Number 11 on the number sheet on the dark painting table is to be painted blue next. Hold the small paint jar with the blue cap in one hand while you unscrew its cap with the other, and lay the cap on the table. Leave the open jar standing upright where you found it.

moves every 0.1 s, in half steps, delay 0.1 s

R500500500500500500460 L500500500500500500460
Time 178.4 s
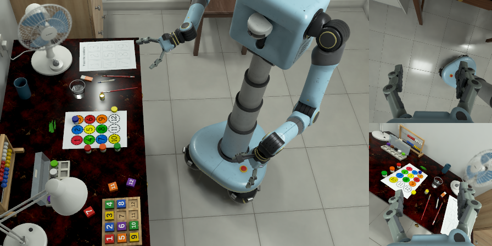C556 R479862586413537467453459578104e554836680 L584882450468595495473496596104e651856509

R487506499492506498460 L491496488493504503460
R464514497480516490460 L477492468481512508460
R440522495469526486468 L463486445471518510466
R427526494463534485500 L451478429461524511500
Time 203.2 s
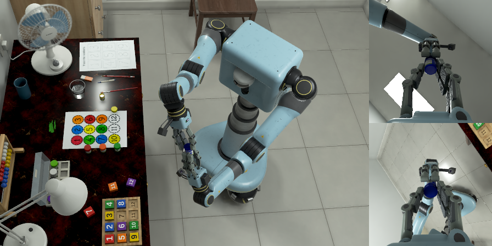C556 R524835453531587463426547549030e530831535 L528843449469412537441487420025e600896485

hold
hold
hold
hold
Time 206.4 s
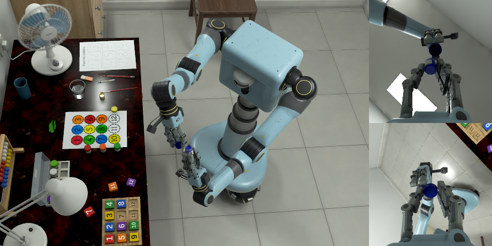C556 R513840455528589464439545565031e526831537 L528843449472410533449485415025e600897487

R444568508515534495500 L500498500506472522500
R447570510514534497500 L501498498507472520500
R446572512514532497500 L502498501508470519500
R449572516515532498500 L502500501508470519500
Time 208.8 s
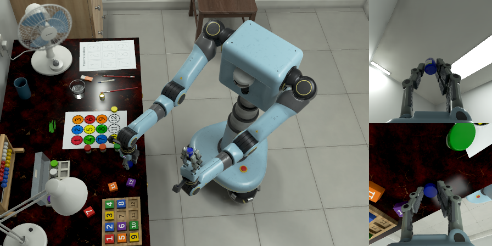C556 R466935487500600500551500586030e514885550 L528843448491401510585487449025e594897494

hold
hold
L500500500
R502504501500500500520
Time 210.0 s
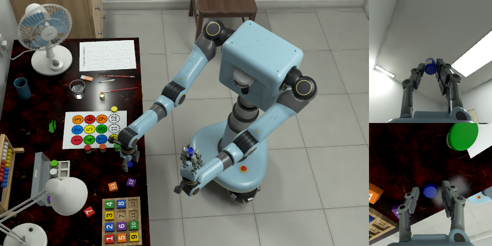C556 R466935487500600500551500586050e515885550 L528843448492401510589488456025e593896494

R505426487497504498500 L502498501497466505500
R512414479493506496500 L500500500495464504500
R518408469489508496500 L500500500495464504500
R525408462488508493500 L502498501497464505500
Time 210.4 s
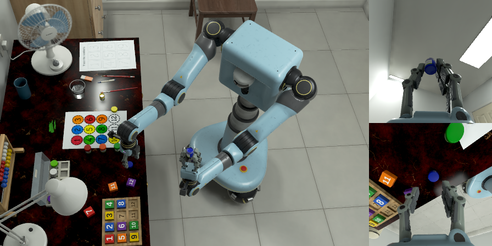C556 R469917482502600495555503584050e514879547 L528843448492401511598490482025e593895493

R530408457486510492500 L502498501497466505500
R536410456485510491500 L502498501498466503500
R539414454484510488500 L500498500498464503500
R541414455484510488500 L500498500498464503500
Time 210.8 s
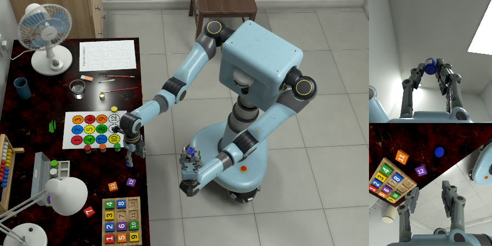C556 R476897472508598483561508579050e514868543 L528843448492401511599493509025e593895493

R542412457484510488500 L502498501497466505500
R544412461485510486500 L502500501497466505500
R547412465485508486500 L502498501498464503500
R549412469485508486500 L500498500498468503500
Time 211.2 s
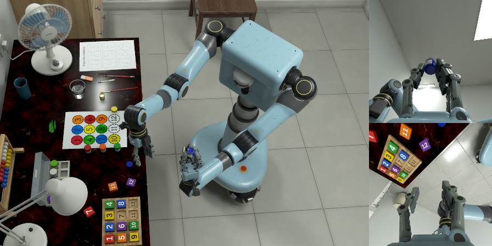C556 R486878463516595471568511573050e516858540 L528843448492401511593496535025e593895493

R552412471488508486500 L501500503499480502500
R553412473488506486500
R554412479488504486500
R555412482490504485500
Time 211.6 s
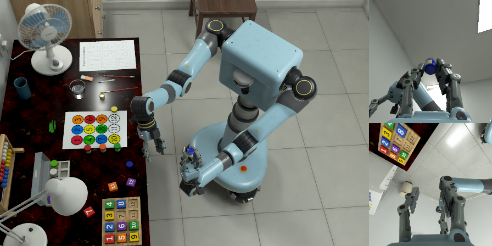C556 R497859457524589462573510568050e518849538 L528843448492401511590497544025e593895494

R558414485493504484500 L500498500
R561414488492504486500
R563418491492504486500
R568422492493502484500
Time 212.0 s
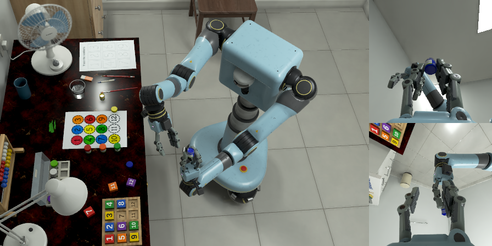C556 R510841454532584456576506565050e522839537 L528843448492401511590497543025e593895493

R573434487493502484500
R572454485495500485500
R555488482
R533514480498500496500
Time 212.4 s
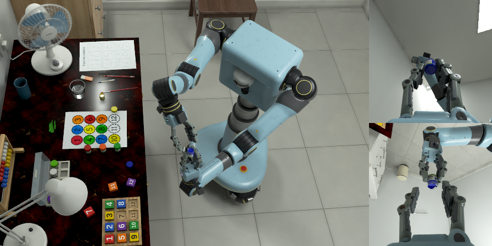C556 R525831451539579453576501564050e527835535 L528843448492401511590497543025e593895493

R514518488499500497500
hold
hold
hold
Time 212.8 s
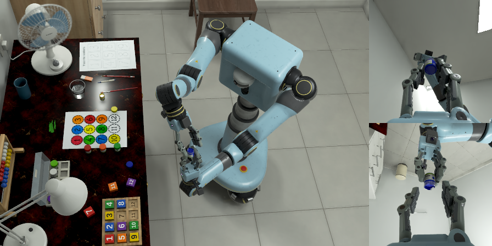C556 R527834450540579453577500564050e528837535 L528843448492401511590497543025e593895493

hold
R503508495500500500493
R506516490500500500460
R505512491500500500460
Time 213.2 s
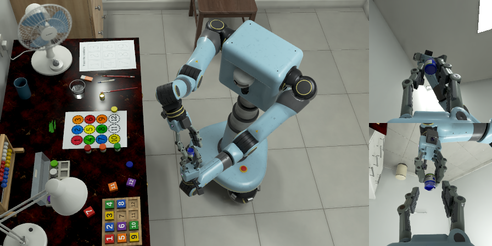C556 R527835448540579453576500564042e529838534 L528843448492401510590497543025e593895493

R504504498500500500460
R502500501499500502469
hold
hold
